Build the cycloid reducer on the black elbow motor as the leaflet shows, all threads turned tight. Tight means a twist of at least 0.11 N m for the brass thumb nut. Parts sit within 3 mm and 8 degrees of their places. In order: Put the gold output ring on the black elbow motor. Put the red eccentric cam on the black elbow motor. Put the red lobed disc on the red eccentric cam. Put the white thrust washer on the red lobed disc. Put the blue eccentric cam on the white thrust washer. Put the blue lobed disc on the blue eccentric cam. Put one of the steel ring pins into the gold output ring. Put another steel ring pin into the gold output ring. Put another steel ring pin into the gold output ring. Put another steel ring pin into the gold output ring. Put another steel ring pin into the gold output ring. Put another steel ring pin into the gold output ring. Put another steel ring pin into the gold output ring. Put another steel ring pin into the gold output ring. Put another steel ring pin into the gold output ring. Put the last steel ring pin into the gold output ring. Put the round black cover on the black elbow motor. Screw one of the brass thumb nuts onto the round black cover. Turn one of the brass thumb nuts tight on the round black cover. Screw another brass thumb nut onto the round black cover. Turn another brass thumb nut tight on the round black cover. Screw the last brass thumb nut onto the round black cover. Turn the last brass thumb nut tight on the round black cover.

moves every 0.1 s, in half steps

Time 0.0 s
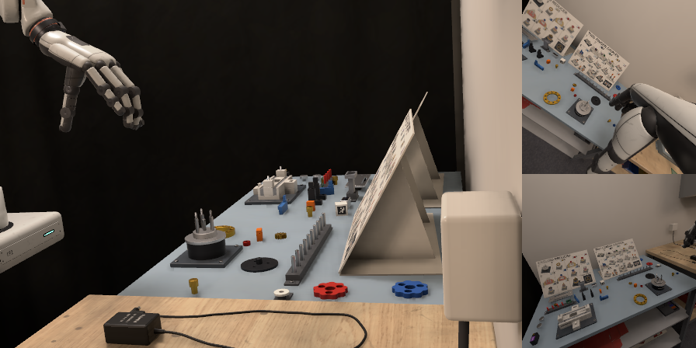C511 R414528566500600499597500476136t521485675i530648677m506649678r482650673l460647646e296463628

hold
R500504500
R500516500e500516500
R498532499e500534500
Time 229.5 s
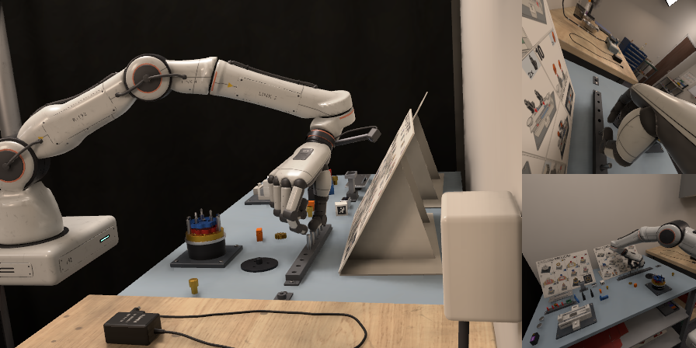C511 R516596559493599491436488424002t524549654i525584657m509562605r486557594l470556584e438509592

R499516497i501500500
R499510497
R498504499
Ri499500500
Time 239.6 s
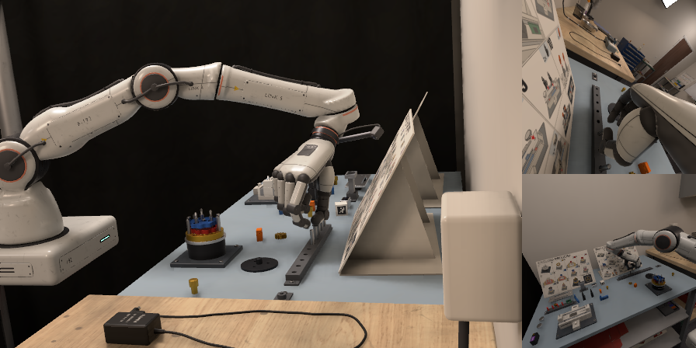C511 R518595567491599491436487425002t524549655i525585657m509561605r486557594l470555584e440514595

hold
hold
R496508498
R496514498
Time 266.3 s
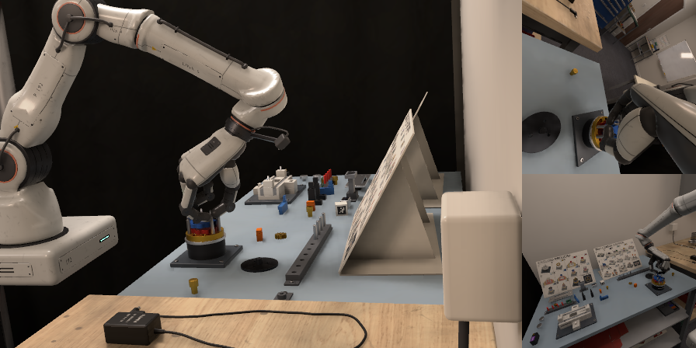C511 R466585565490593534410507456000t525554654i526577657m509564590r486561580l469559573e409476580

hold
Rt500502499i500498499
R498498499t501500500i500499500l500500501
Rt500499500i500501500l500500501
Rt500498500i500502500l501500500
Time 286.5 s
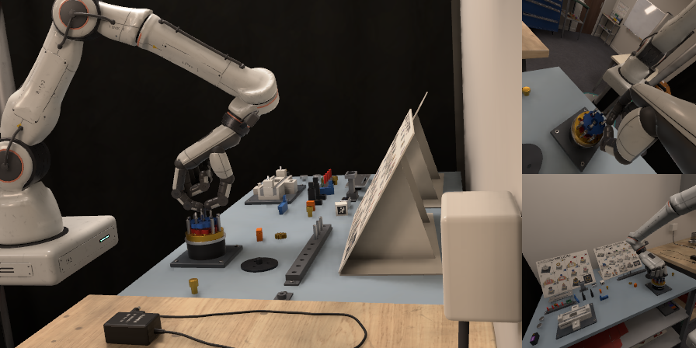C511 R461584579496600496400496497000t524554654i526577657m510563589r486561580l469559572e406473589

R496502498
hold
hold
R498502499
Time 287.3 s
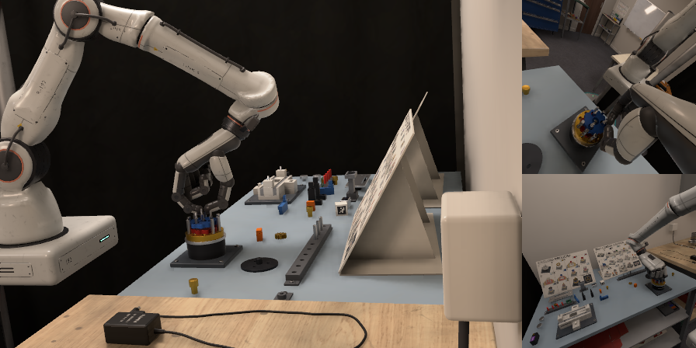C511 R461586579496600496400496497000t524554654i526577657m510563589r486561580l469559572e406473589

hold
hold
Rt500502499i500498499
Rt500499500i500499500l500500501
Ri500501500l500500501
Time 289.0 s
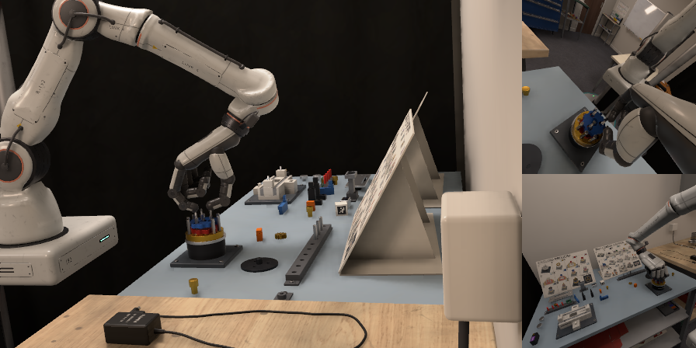C511 R461584579496600496400496497004t524549655i525586657m509562602r486558592l470556584e406473589

R498484499m500500503
R499472497500496500500
R501454498500488500500m500500502
R520452504499468502500
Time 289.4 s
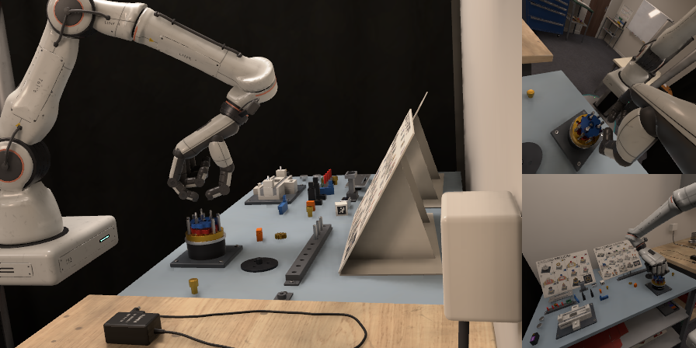C511 R462577579497600496401497490003t524549655i525585657m509562605r486558594l469556584e403471590

R554466512498446504500
R584488517498434504500
R596510519498434504500
R601524519498436504500
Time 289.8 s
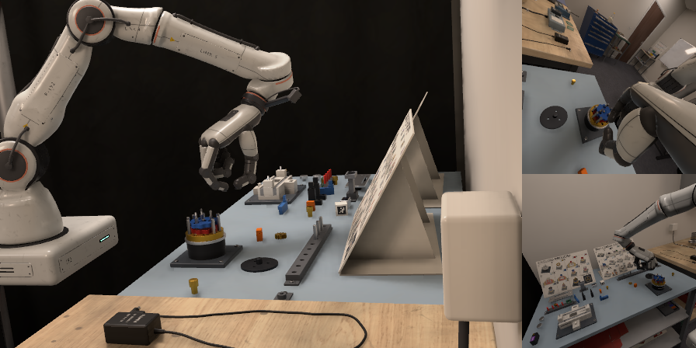C511 R480575583495600495416493445003t524549655i525585657m509562605r486558594l469556584e410476596

R602526520497436501500
R602526520498436499500
R601524519498438499500
R601524519498438499500
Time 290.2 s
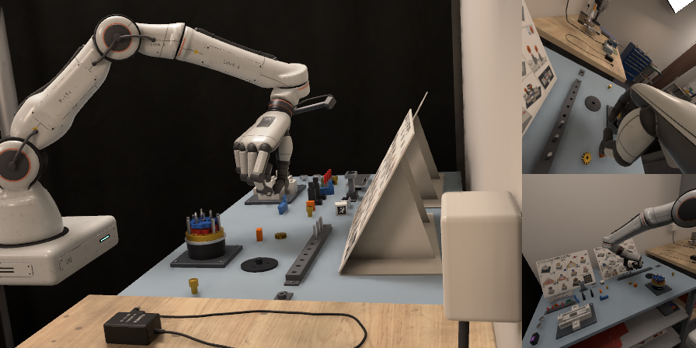C511 R503581587495599491451490414003t524549655i525585657m509562605r486558594l469556584e421486603

R602524520499436497500
R596530519497434497500
R591538517497432497500
R568546514499442497500
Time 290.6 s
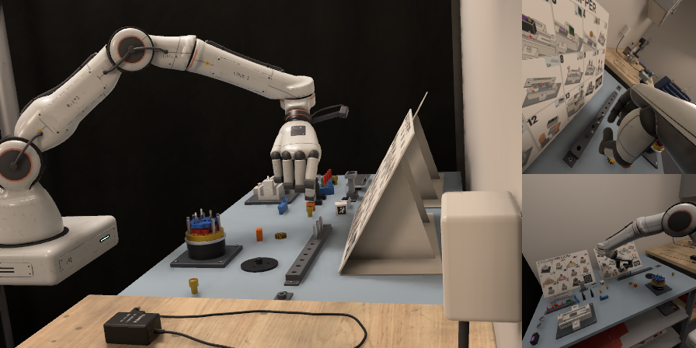C511 R523588590498599488496488401003t524549655i525585657m509562605r486558594l469556584e426493607

R536550507500458496500
R510542502501474494500
hold
R497502501
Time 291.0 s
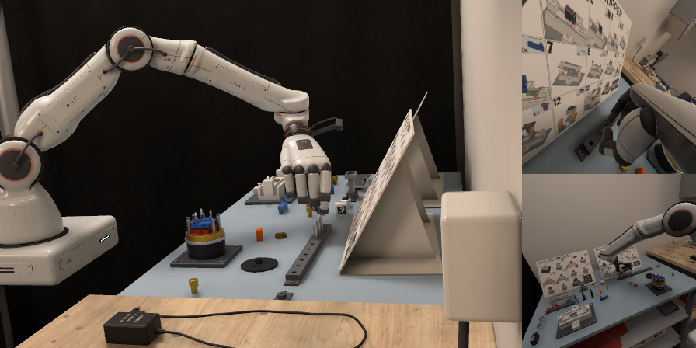C511 R526595591501599488512488401003t524549655i525585657m509562605r486558594l469556584e425493608

R498498499
hold
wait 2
R497498497
hold
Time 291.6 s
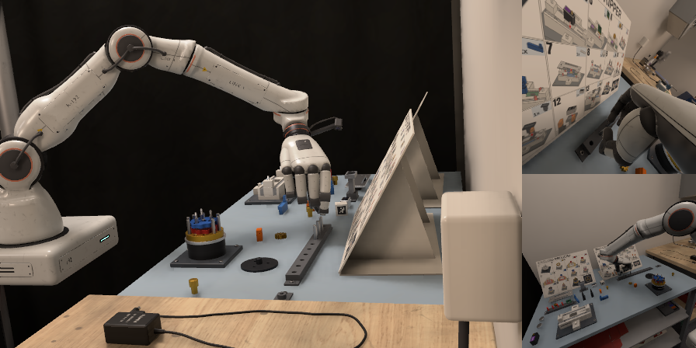C511 R526595591502599488512488401003t524549655i525585657m509562605r486558594l469556584e425492607

hold
hold
R497506501
R497512501
R497512501
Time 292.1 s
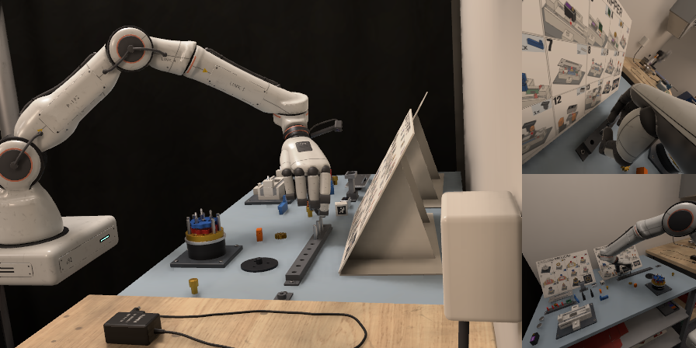C511 R526597591502599488512488401003t524549655i525585657m509562605r486558594l469556584e426493608

R498508499
hold
hold
hold
Rt500504500i501495500
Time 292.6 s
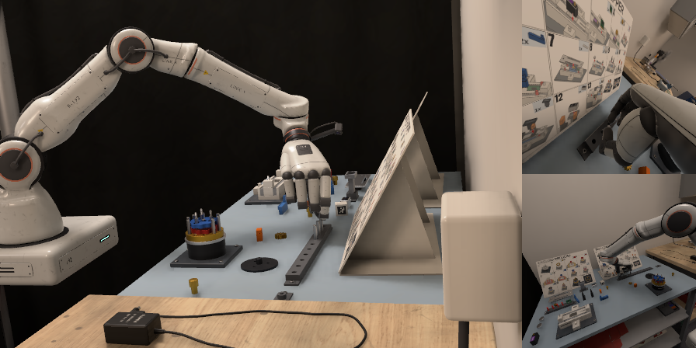C511 R526598591502599488512488401003t524549655i525585657m509562605r486558594l469556584e426493608

hold
Rt500504500i501494500
Rt500503500i500494500
Rt500503500i500495500
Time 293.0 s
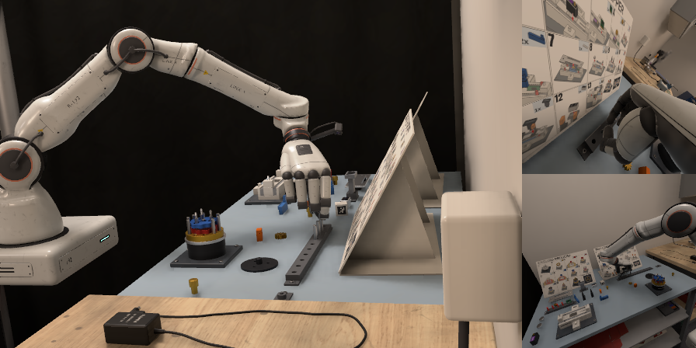C511 R526598591502599488512488401000t524553655i526579657m509562605r486558594l469556584e426493608

Rt500503500i500495500
Rt500500499i500498498
R498496499t501503498i501496497m500500498r500500498l501500498
R498492499m500500496r500500496l501500497
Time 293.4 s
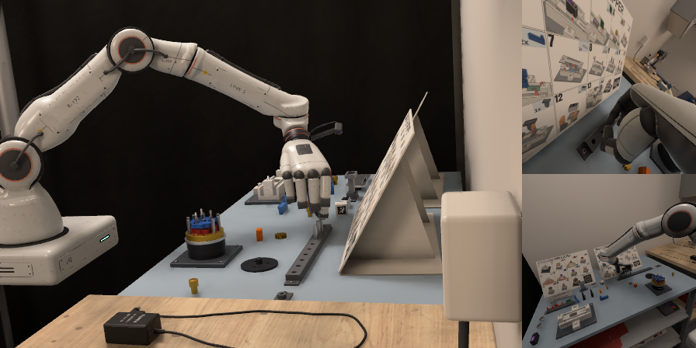C511 R526598591502599488512488401000t524553655i526576657m509562605r486558593l470556584e426493608

R498486499t501505498i501495498m500499495r500500496l501500496
R498482499t501506498m500500495r500500496l501501496
R499480497t501505498m500500495r500500496l501501496
R497468497500502500500m500500496r500501496
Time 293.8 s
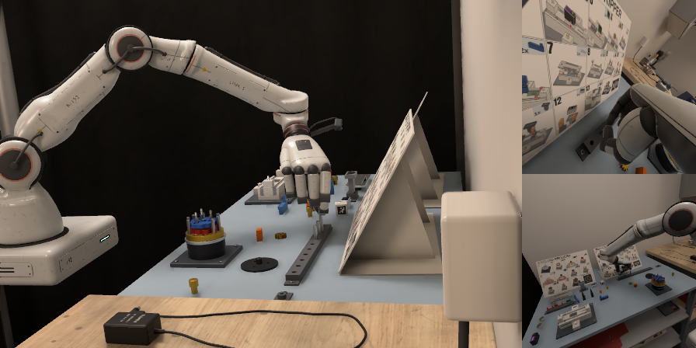C511 R526595591502599488512488401000t525554655i526576657m509562599r486557588l470557579e425492608

R494454498499508502500m500500496r500501496l500501497
R483442493500524500500m500500496r500501496l500501497
R466438483500546500500m500500496r500501496l500501497
R443446471500560500500t500506497i501494497m500501496r499501497l500501497
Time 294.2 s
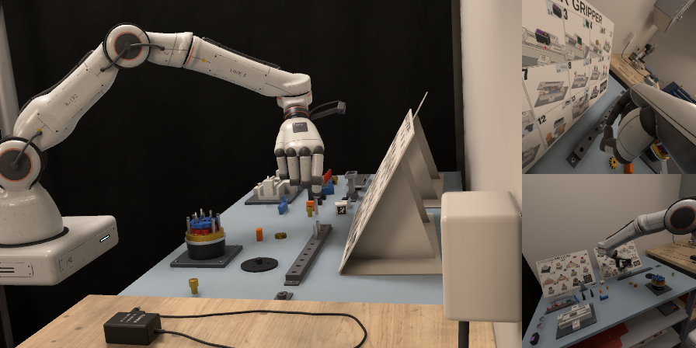C511 R523583589500599488493488401000t525554655i526576657m510562593r486558583l470558575e424491607

R421464460499566502500t500507496r499501497
R407476454501566503500t500508496i501493496m500501497r499502498l500501498
R403478452501564503500t501509495i501492495m500501498r500502498
R400476453500564504500t502510495i502491495
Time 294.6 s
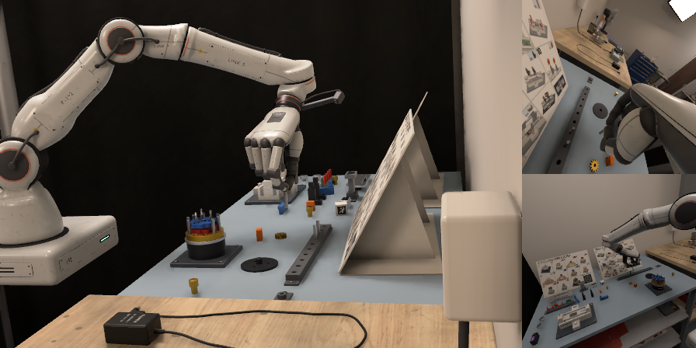C511 R504577580496599490447489416000t524554655i526576657m510563590r486560580l469559573e422487601

R402478454500564504500r500501499
R401478451500566504500t501510495
R399478450500566504500
R401478451500566504500
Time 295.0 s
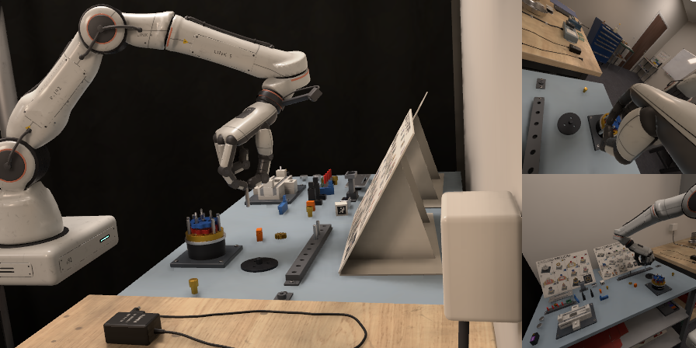C511 R483572571492599494414490450000t525554655i527576657m510564589r486561580l469559572e416480592

R403478452500564504500
R410496455500568504500
R425528461503576503500
R448554473503564503500
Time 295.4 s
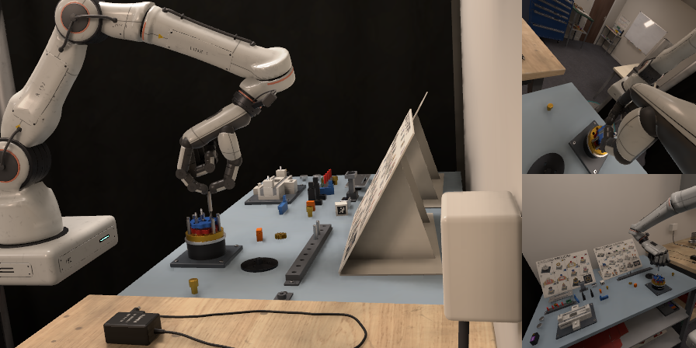C511 R465572562490600499400490499000t524554655i527576657m510564589r486561580l469559572e409475582

R475560487501532503500
R490546498501510503500
R497520501
hold
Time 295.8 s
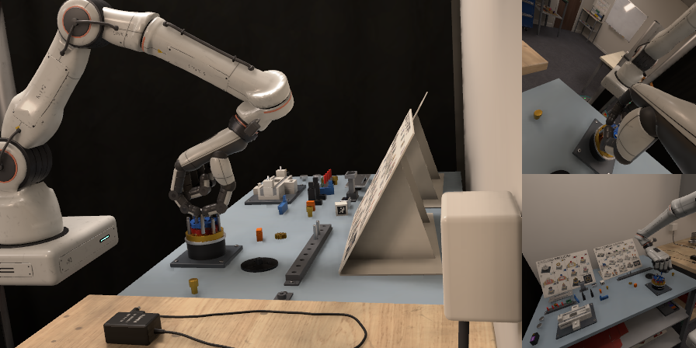C511 R462582561488599502402488514000t524554655i527576657m510564589r486561580l469559572e412478579

Rt501509496i501492496
Rt501506497i500495498
R496500500501500498500t501505497i500496498
R494504504503502493500
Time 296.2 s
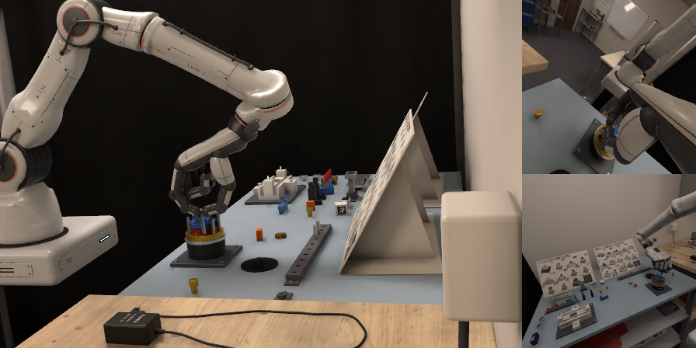C511 R462582561489599502402489514000t524554655i526576658m510564589r486561580l469559572e411477579

R495506507503502493500m500500501l500500501
R496502505502500496500i501495497
R497502503
R497502501i501496498
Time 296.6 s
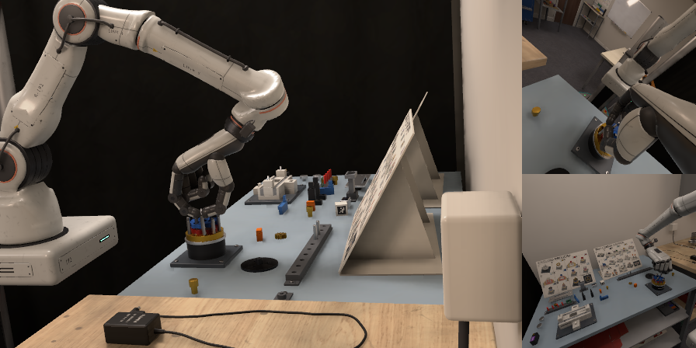C511 R461583562492600503401492514000t525554655i526576657m510564590r486561580l468559573e410476579

R498504499
R498504499r500500501
R498504499
hold
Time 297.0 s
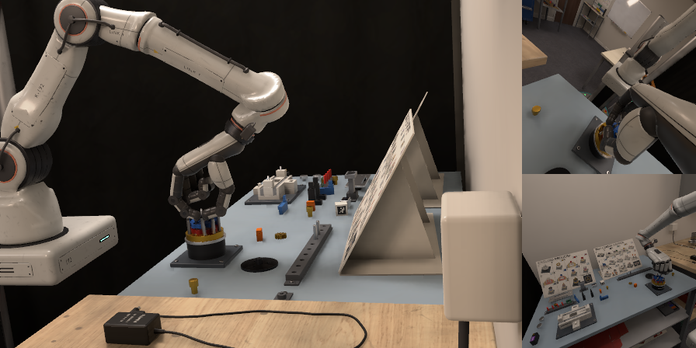C511 R461585562492600503401492514000t525554655i526576658m510564590r486561580l468559573e410477579

hold
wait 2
R497498501
hold
R497498501
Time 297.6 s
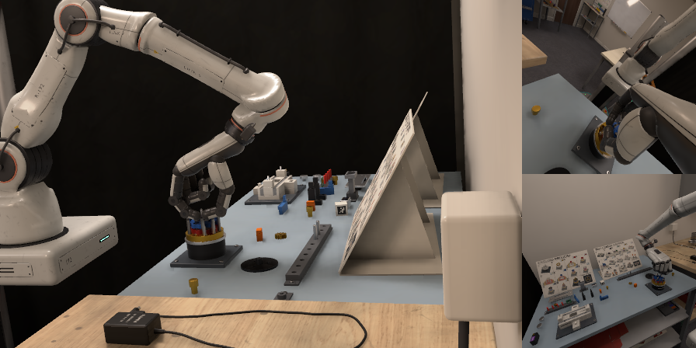C511 R461585562492600503401492514000t525554655i526576658m510564590r486561581l469559573e410477579

hold
hold
R498500499
R498502499
